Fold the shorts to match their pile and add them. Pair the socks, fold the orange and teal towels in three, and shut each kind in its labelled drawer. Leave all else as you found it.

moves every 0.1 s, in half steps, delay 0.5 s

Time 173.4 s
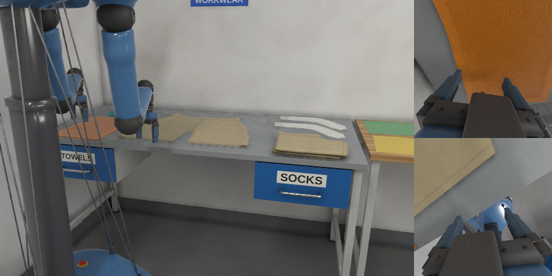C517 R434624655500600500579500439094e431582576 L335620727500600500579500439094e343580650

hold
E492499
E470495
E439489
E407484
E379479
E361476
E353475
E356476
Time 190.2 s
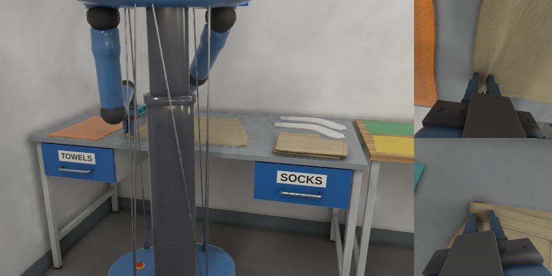C517 R458629786496586550600500508029e489556686 L405631696500600501596500473022e408583617

L498510500
hold
R500508500498500500493 L498508500498500500492
R500508500498500500493 L498508500498500500492
R500510500
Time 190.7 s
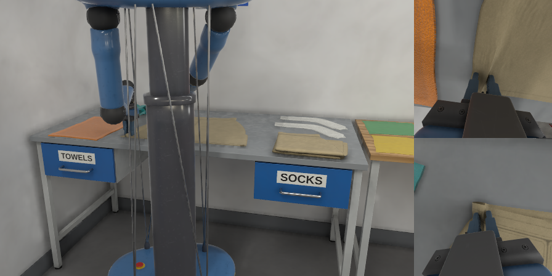C517 R458629786496586550600500508015e490556686 L406631696500600501596500474022e408583617

hold
hold
hold
hold
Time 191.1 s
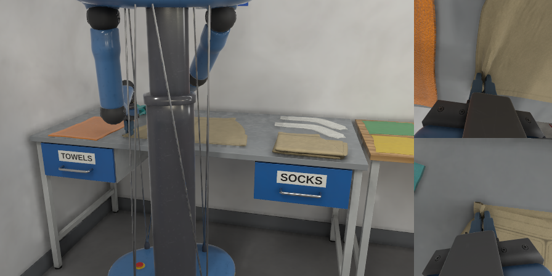C517 R458629786496586550600500508007e490557686 L406630696500600501596500473006e408583617

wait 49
R504504501 L507492497504500501500
R506496499 L515476494508500499500
R508488499 L524458492511500498500
R510480500500500502500 L532444489515500496500
R511476498 L537440488517500495500
R511476496 L539442488515500494500
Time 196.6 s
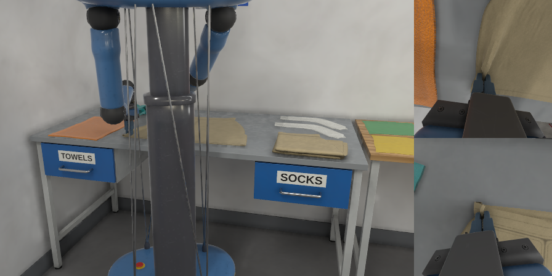C517 R458629786496586550600500508007e490557686 L406630696500600501596500473006e408583617

R511478498500504500500 L540444491515500494500
R512480500500508500500 L542446491517500495500
R512480500500508498500 L544448491517500495500
R513480498500508498500 L546448490517500495500
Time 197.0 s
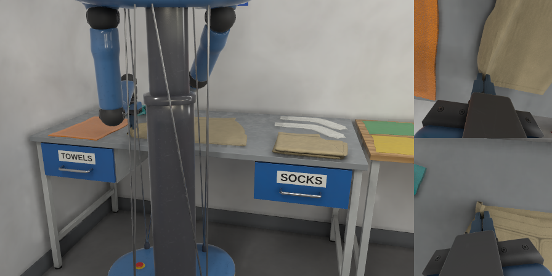C517 R460626786495587550600501508007e491559684 L412620694502599511596501474006e408584612

R511480496500508500500 L549450488517500495500
R513480498500508500500 L549450488517500495500
R512480500500508500500 L551452486517500495500
R511482498500508500500 L551456486517502495500
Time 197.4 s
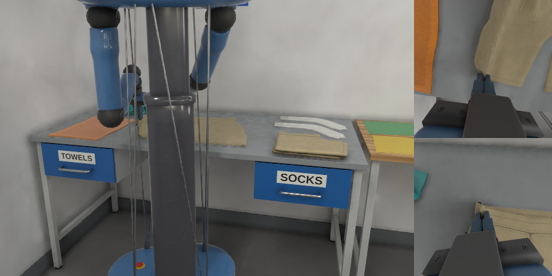C517 R462621786497587550600501504007e492561682 L421608692506597524597501474006e408584606

R508486499500506500500 L540466491513502496500
R506490499500504500500 L528476493509500497500
R504494501 L515486496505500497500
hold
